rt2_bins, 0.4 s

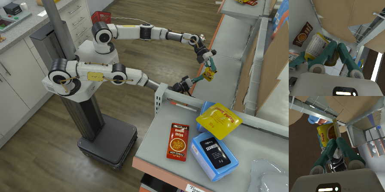R 673 203 166, 68 68 28, -10 47 -88, 0. L 721 229 223, 73 -57 -37, 30 -23 93, 1. Camera 743 -625 961, -30 56 -77, 90 43 -4

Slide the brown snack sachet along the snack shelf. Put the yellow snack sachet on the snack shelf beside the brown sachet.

0 128 128 128 128 128 128 255 128 128 128 128 128 128 255
